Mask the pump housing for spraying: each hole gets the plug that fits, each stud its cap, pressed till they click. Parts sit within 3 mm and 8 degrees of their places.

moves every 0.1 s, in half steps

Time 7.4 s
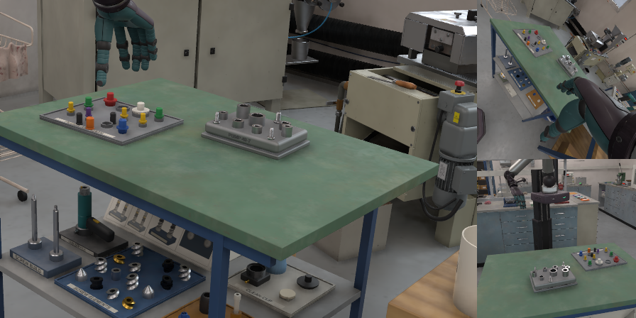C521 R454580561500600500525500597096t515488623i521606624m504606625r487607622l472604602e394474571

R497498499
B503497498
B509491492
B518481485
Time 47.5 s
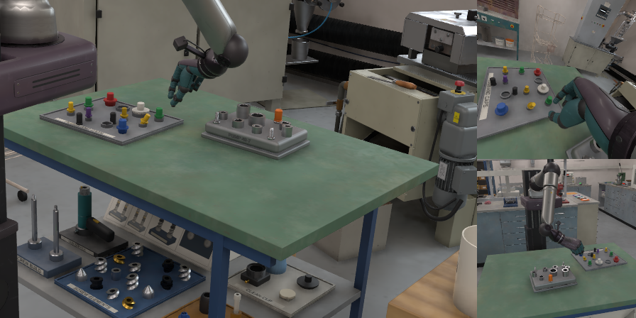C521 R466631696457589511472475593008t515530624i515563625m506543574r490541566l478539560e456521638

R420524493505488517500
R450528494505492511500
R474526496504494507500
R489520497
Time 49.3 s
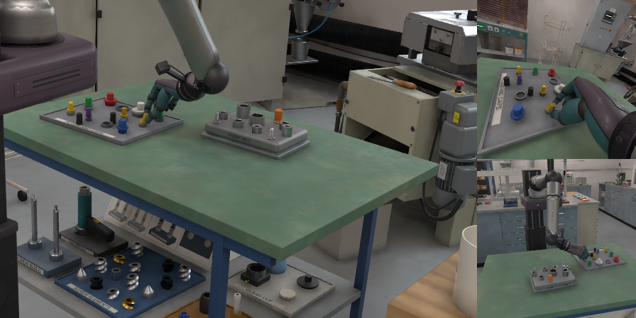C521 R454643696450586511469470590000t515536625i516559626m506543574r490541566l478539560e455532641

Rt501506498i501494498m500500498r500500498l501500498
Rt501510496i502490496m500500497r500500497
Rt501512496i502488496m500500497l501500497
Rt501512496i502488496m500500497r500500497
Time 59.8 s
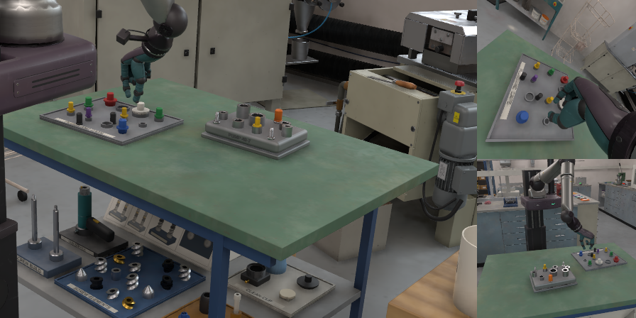C521 R442631696496600502438496579010t515529624i515565625m506543574r490540566l479539560e425508644

R428520512
R456524507501500497500
R477524501
R491518499
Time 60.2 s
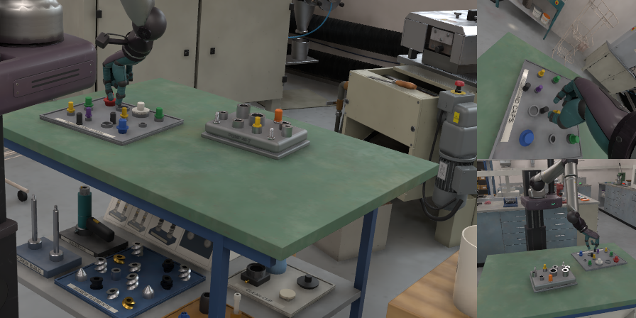C521 R433634698498600502438497579010t515529624i515565625m506543574r490540566l479539560e421509645

R497510499
R499504498
hold
hold
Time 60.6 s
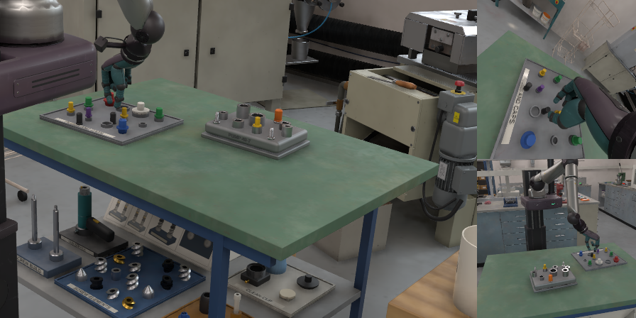C521 R432636698498600503438497579010t515529624i515565625m506543574r490540566l479539560e421510645

hold
R501502497
R501512497
R501524497
R501536497
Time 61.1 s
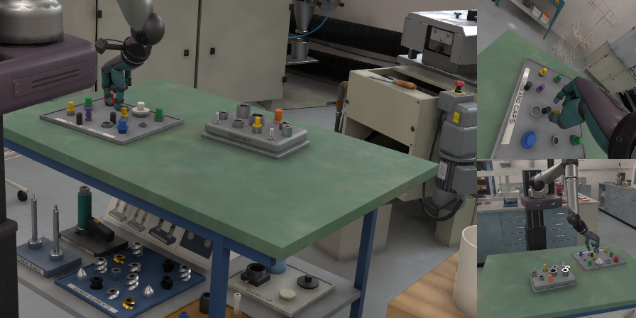C521 R432637698498600503438497579010t515529624i515565625m506543574r490540566l479539560e421511646

R501538496t499505500i500495500
R501532496
R501524497t500505500i501495500
Rt501505500i501495500
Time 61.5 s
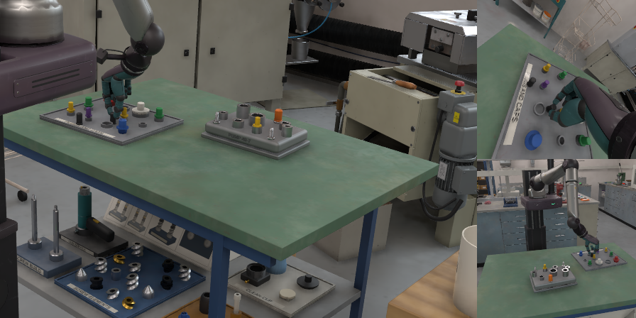C521 R432643698498600503438497579004t515533624i516561626m506543574r490540566l479539560e422515647

Rt500501500i500498500
Rt501507498i501492498m500500499r500500499l500501499
Rt501513495i502487494m500500497r500500497l500500497
Rt502517494i503483493l501500497
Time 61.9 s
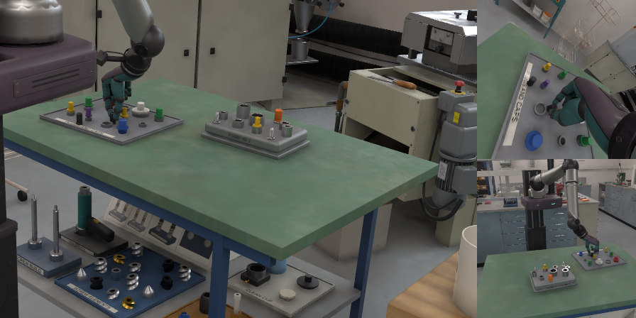C521 R432644698498600503438497579001t515534624i516559625m506543573r490540565l479539559e422516647

Rm500500497r500500497l501500497
Rt502517494m500500497r500500497l501501497
Rm500500497r500500497
R501496496m500500497r500500497l500500498
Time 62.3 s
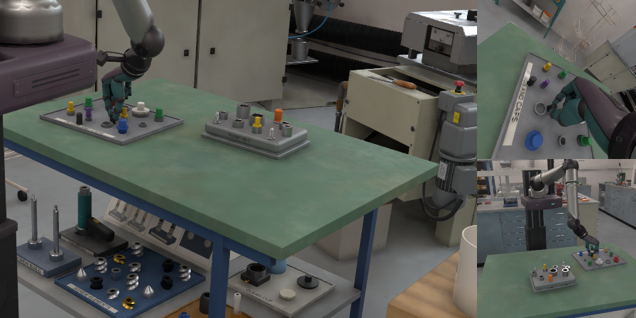C521 R432644698498600503438497579001t515535624i516558625m506543569r490540561l479540555e422516647

R499490496m500500497r500500497l500500498
R503478497
R510452497m500500497r500501498l500501498
R530436495
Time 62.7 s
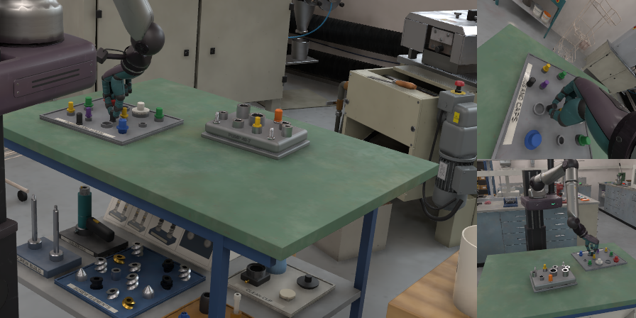C521 R433641697498600503439497579001t515535624i516558625m507544566r491540558l479540553e422514647

R568432489
R606442484m500501498r499501499l500501499
R634454479
R647462480
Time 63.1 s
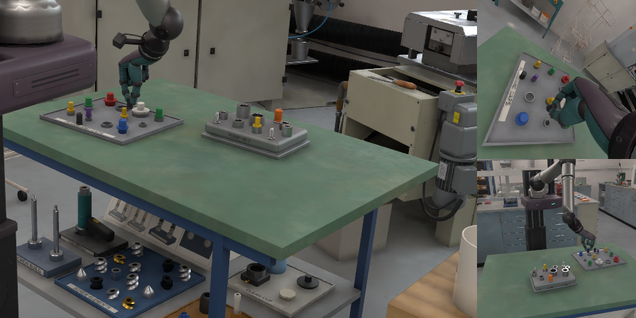C521 R445632696498600503439496579001t515535624i516558625m507544563r490541557l478541551e427509644

R650468479r500502499
R652472476
R650472477
R646474478
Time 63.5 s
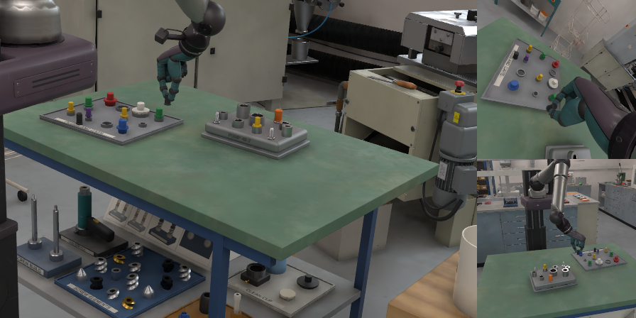C521 R468627693498600503438496579001t515535624i516558625m507545563r490543556l478542551e439511642

R638476478
R624480481
R605488482
R582498487
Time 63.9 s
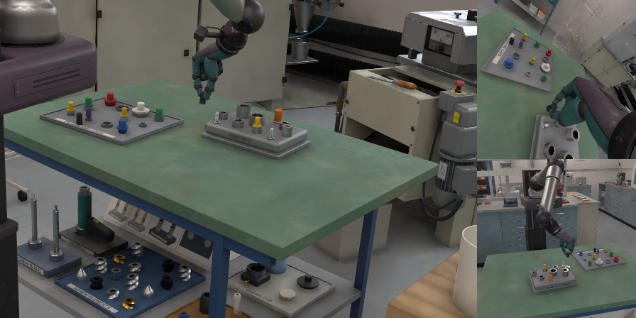C521 R488624690498600503438496579001t515535624i516558625m507545563r490543556l478542551e450516640

R553512490
R529518493
R511518496
hold
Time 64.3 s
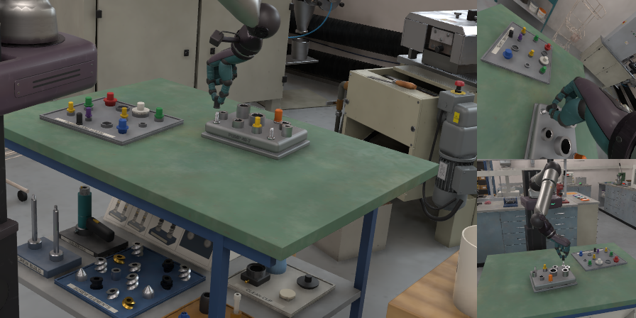C521 R495626689498600503438497579001t515535624i516558625m507545563r490543556l478542551e454520639

R501504497
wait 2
R499500498
R500502500499500498500
R500506500
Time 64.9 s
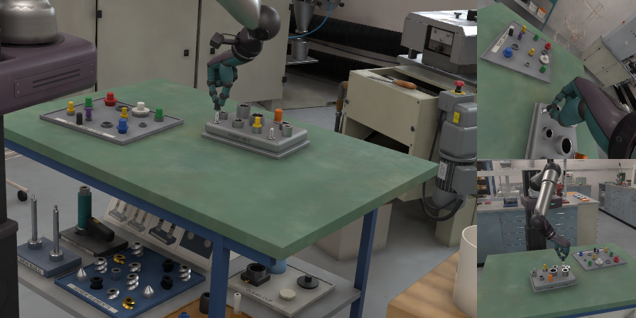C521 R495627689498600503439497579001t515535624i516558625m507545563r490543556l478542551e455521639

R500510500
R501512497
R501512497
R501512497502500499500
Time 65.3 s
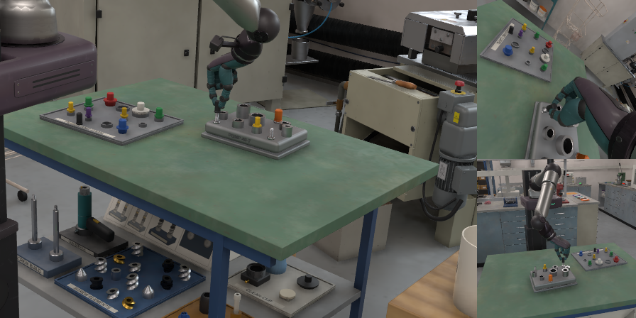C521 R496629689499600502438497579001t515535624i516558625m507545563r490543556l478542551e455522639

R499512498
R499512498
hold
hold
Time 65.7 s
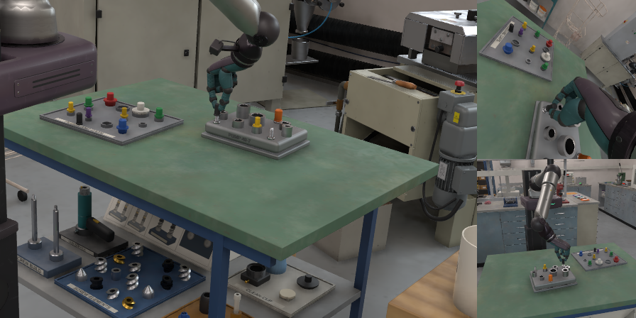C521 R496631689499600503438497579001t515535624i516558625m507545563r490543556l478542551e455524639

hold
hold
R499502498t502522492i503478491
R499512498t503526489i505474488
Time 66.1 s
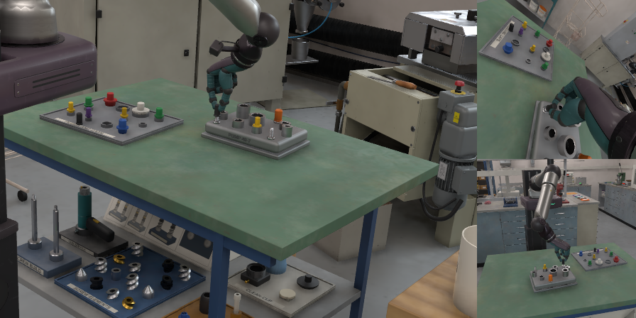C521 R496631689499600503438497579001t515536624i520558625m507545563r490543556l478542551e455524639

R499520498t503526488i501473487
R499526496
R501528497t507526489
R504528499
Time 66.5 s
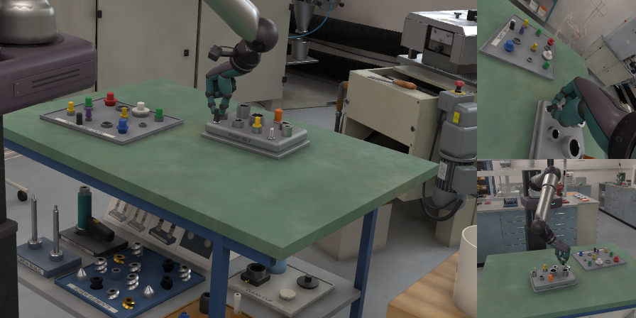C521 R495634689498600503438497579000t511536623i518557625m507545563r490543556l478542551e456526639

R502522499
R502524499
R504518499
R503508497
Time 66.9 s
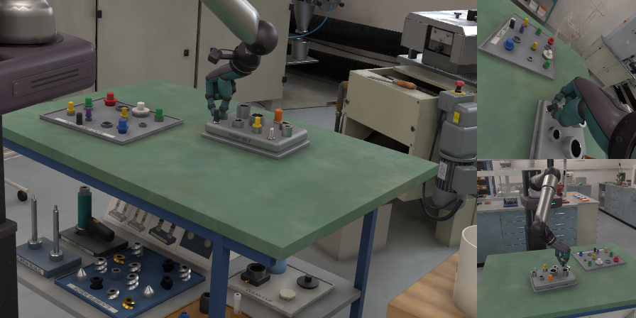C521 R495635689499600503438496579000t510536623i518557625m507545563r490543556l478542551e456527639

R503500497
R503494497
R501490496
hold
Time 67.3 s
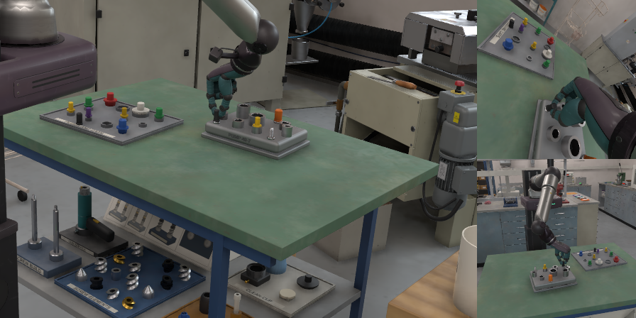C521 R496635689499600503439497579000t512536623i517557625m507545563r490543556l478542551e456527639

hold
hold
Rt505522491i503477490
R499496496t502509497i501490496
R499498498t500499500i501500500
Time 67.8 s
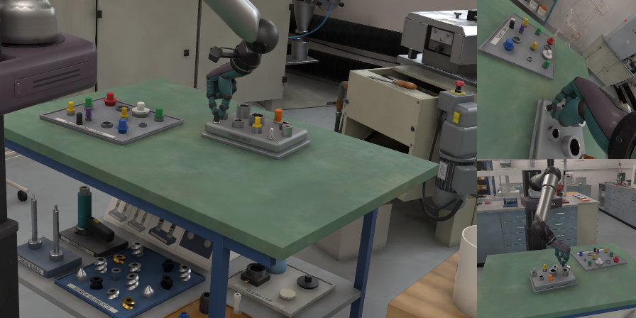C521 R496635689499600503439497579001t512536623i516559625m507545563r490543556l478542551e456526639

R501500497t500497500i501502500
Rt500496500i500504500
Rt502494500i499505499m500499504r500499504l500500502
R499500498i498505500m500498507l500499503
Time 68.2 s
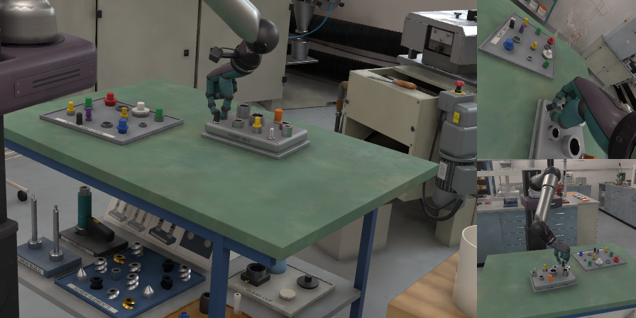C521 R496635689499600503438497579008t513530624i517564625m507544565r490542558l478541552e456526639

Rt502497501i498502500m500498507r500498507l501498506
Rm500500506
Rt502500501r500501503l500500503
R499494498t501500500m499501503r500500502l500500502
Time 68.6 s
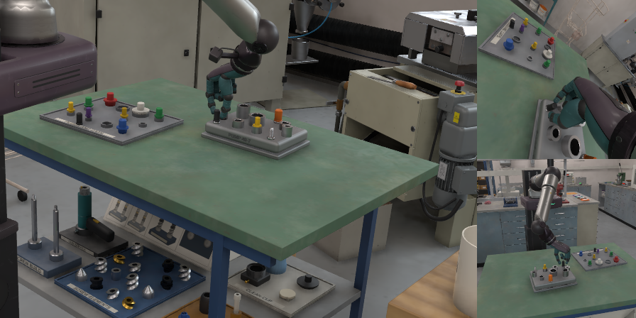C521 R496635689499600503438497579010t515528625i515565625m507543572r490542563l479540557e456526639

R499488498r500500502l500500502
R496466499m500501502
R489444499500498500500t500501500i500499500r500499502
R460438506500496500500t501505499i501496499m500501500r500499500
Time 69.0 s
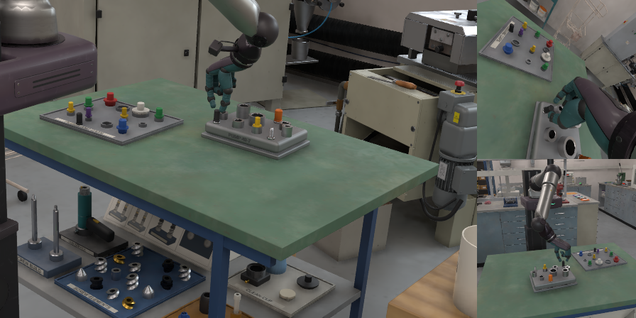C521 R495630689499600503438497578010t515529624i515565625m506544574r490540566l479540559e455524639

R422448512500494500500t500501500i500499500m500500501r500499501
R389470520500490500500
R367488524500490500500
R359500525500488500500
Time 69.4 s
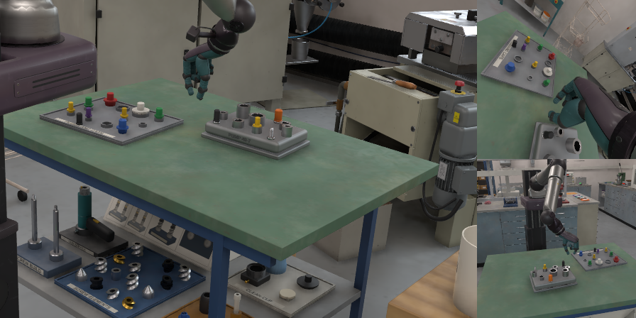C521 R479625693499600503435497576009t515530624i515564625m506544575r490540566l479540559e446515641

R357506525498488501500
R357508525498488501500
R357508523500488500500
R357508525501488502500
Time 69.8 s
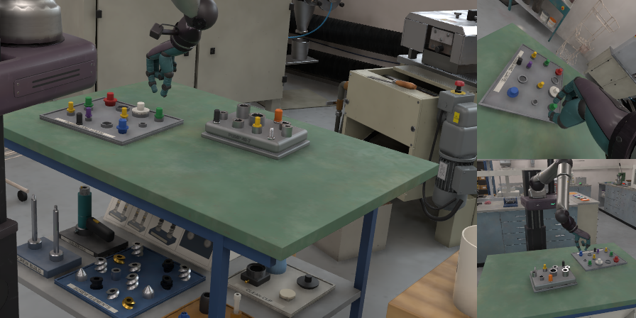C521 R457626697499600502430497571009t515530624i515564625m506544575r490540566l479540559e433511644

R357508523501488502500
R357510523501488502500
R357510523500490500500
R357508525500490500500
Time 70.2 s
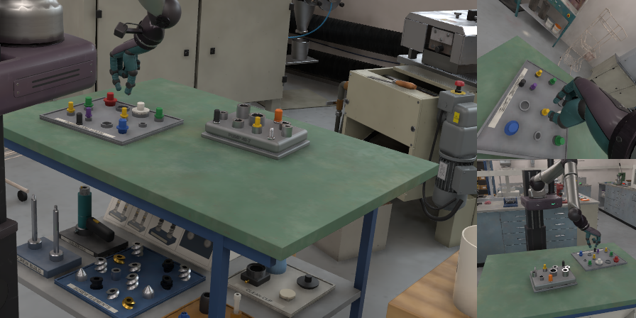C521 R434628702498600502426497567009t515530624i515564625m506544575r490540566l479540559e422509645

R359508525500490500500
R367508522500488500500
R377508521501490502500
R395512518501492502500
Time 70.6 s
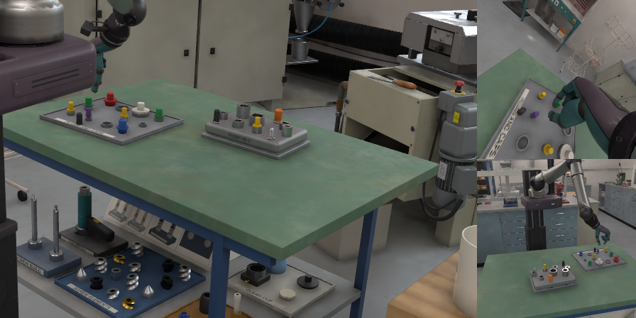C521 R414630706498600502422497563009t515530624i515564625m506544575r490540566l479540559e411509645

R412516515501494502500
R440520508500494500500
R465524502
R485522500
